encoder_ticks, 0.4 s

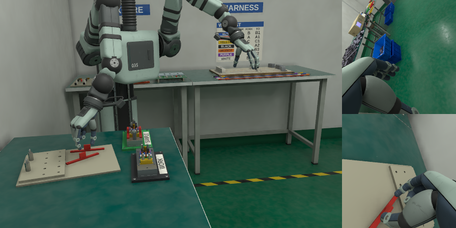R joints 133 7 -16 117 27 1 62, 420 -438 60, 0 -1 -100, 19 -98 1, 22, tips 13 15 105, 13 62 105, 5 36 63, -8 34 56. L joints 157 -15 -38 121 -40 -6 -5, 481 290 235, 0 0 -100, -100 0 0, 81, tips 13 10 103, 18 -89 104, 3 -89 105, -11 -90 102. Torso joints 686. Base. Camera 1299 -836 416, -73 63 -27, 66 75 -3
3564,2122,1871,3385,2350,2065,2749,22,13,15,105,13,62,105,5,36,63,-8,34,56,3835,1882,1610,3420,1594,1975,1990,81,13,10,103,18,-89,104,3,-89,105,-11,-90,102,686,0,0,2048

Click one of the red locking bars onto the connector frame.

3539,2136,1872,3382,2374,2036,2827,17,13,18,105,13,60,105,6,36,63,-8,35,56,3835,1882,1610,3420,1594,1975,1989,81,13,10,103,18,-89,104,3,-89,105,-11,-90,102,686,0,0,2048
